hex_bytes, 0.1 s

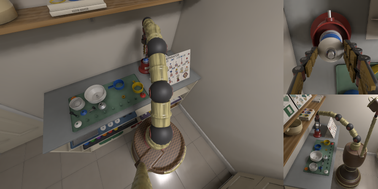R 44 618 873, 0 100 0, 45 0 -89, 56. Base. Camera 821, 0 85 53, 100 0 0

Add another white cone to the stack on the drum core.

7FF8018128008008009E0800800800
